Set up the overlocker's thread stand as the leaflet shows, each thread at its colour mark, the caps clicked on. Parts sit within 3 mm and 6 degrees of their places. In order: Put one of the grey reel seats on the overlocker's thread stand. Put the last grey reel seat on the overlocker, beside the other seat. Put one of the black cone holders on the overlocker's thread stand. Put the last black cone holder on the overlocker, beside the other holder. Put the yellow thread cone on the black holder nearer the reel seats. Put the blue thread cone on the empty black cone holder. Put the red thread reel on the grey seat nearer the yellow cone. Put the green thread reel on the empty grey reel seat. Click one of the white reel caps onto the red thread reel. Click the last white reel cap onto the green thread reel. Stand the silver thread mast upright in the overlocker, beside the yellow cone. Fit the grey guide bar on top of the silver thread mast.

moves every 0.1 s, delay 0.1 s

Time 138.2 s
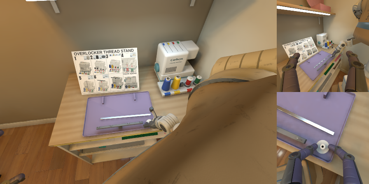C552 R517678329476586544587500549026t500479646i500521647e573602256 L419586265566513574574502433126t500575646i500426647e395586164 E452552

Rt500504500i500495500
Rt500504501i500495500
Rt500504501i500495500
Rt500505500i500495500
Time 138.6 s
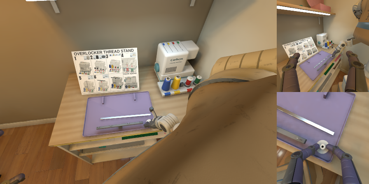C552 R517678329476586544587500549016t500483646i500515647e573602256 L419586265566513574574502433126t500575646i500426647e395586164 E452552

Rt500506500i500494500
Rt500506498i500492497
Rt500511494i500482491
Rt500517491i500474486
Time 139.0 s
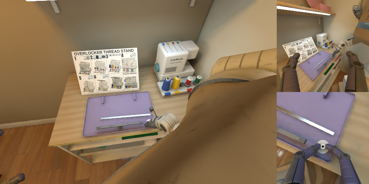C552 R517678329476586544587500549010t500486647i500513648e573602256 L419586265566513574574502433126t500575646i500426647e395586164 E452552

hold
Rt500518492
hold
Ri500475487
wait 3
R501500500
R501500501
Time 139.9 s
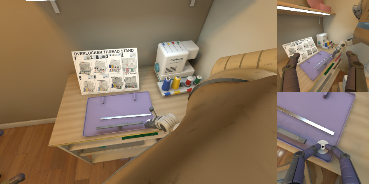C552 R517678329476586544587500549008t500487646i500512646e573602256 L419586265566513574574502433126t500575646i500426647e395586164 E452552

hold
hold
hold
R504490502500501500500
R508482507500504500500
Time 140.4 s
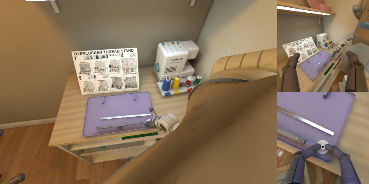C552 R517678330476586544587500549008t500487646i500512646e573603256 L419586265566513574574502433126t500575646i500426647e395586164 E452552

R517480518500509499500
R526482529499514498500
R532484535499516498500e501506515
R535485537500517498500e500506518
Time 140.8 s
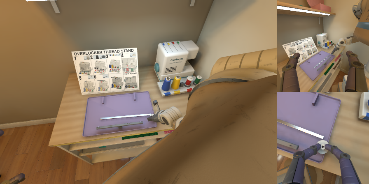C552 R524671337482587546592498538008t500487646i500512646e574603257 L419586265566513574574502433126t500575646i500426647e395586164 E452552

R537485539500518498500e497507519
R537486538500517498500
R538487538500517498500
R539488537501516498500
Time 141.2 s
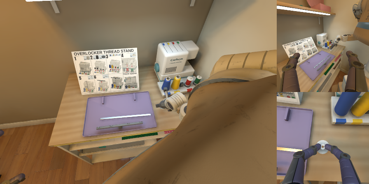C552 R539665353497587548599496514008t500487646i500512646e572606265 L419586265566513574575502433126t500575646i500426647e395586163 E452552

R540487536501514499500
R541487536501512499500
R542487535501511499500e485508531
R543486534501510500500e490505534
